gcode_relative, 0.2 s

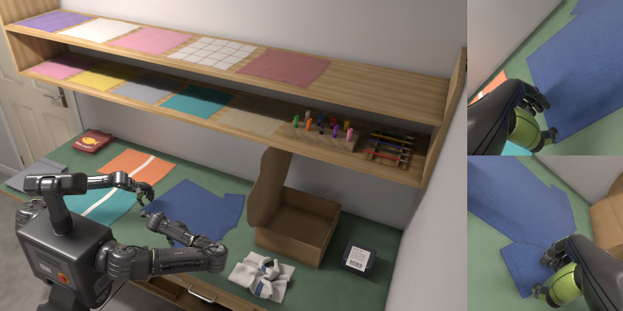R 402 -167 64, -1 -1 -100, 98 -21 -1, 33, tips 15 24 124, 21 71 125, 4 74 125, -12 73 122, -27 75 109. L 546 109 61, 0 -2 -100, -98 21 0, 33, tips 15 -24 124, 21 -71 125, 4 -74 125, -12 -73 122, -27 -75 109. Base. Camera -563 -939 1384, 73 37 -58, 46 -89 0

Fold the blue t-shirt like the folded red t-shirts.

T1 G91 G1 X-0.2 Y0.2 Z-12.4 A0.2 B-0.1 C0.0 S29.7
T1 M100 (thumb) -0.8 -12.1 2.8
T1 M100 (index) 0.0 5.0 0.9
T1 M100 (middle) 0.0 1.5 0.5
T2 G91 G1 X-0.3 Y-0.2 Z-9.6 A0.0 B0.0 C0.0 S29.6
T2 M100 (thumb) -1.5 11.7 2.8
T2 M100 (index) 0.0 -4.9 1.3
T2 M100 (middle) 0.0 -1.5 1.0
